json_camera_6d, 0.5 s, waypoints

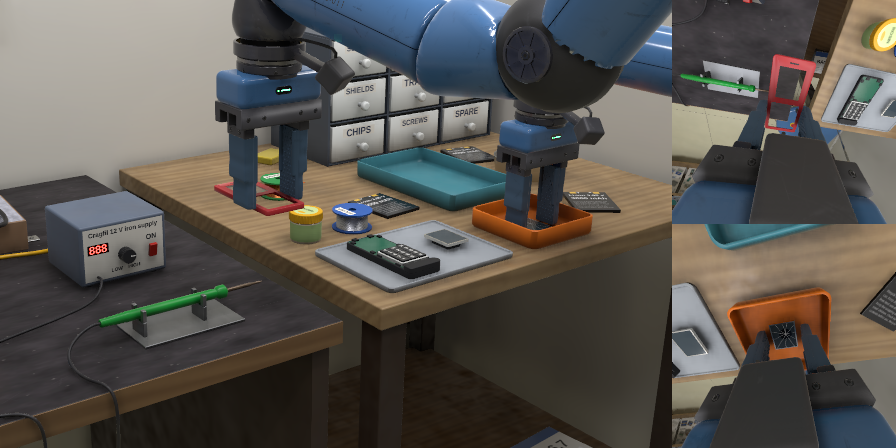R 244 -9 1292, -3 94 34, 79 -18 58, 46. L -69 -34 1052, -3 94 33, 79 -18 58, 46. Base. Camera 439, 2 -94 -34
{"right": {"position": [0.244, -0.009, 1.292], "rotation": [-0.612, -0.282, 0.739, 0.790, -0.185, 0.585], "gripper": 0.046}, "left": {"position": [-0.069, -0.034, 1.052], "rotation": [-0.609, -0.281, 0.742, 0.793, -0.182, 0.582], "gripper": 0.046}, "base": [0.000, 0.000, 0.000]}

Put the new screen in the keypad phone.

{"right": {"position": [0.215, -0.048, 1.259], "rotation": [-0.612, -0.282, 0.739, 0.790, -0.184, 0.585], "gripper": 0.046}, "left": {"position": [-0.069, -0.034, 1.052], "rotation": [-0.609, -0.281, 0.742, 0.793, -0.183, 0.581], "gripper": 0.035}, "base": [0.000, 0.000, 0.000]}
